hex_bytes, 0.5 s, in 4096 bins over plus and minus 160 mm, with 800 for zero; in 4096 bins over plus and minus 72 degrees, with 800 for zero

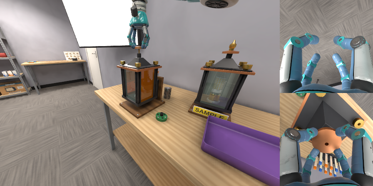R -3 -21 501, 0 100 0, -55 0 83, 47, tips 0 -30 122, 31 0 122, 0 31 122, -30 0 122. L -385 -20 -98, -1 100 -1, 84 1 -54, 41, tips 0 27 123, 27 0 123, 0 -27 123, -27 0 123. Base. Head -31 24. Camera 1075, 0 41 91, 100 0 0

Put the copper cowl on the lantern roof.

7FF800824800800800BE780080080080080D80080080080080080D800800800800800800800ACD800800800800800800800800800800800800800800800800800
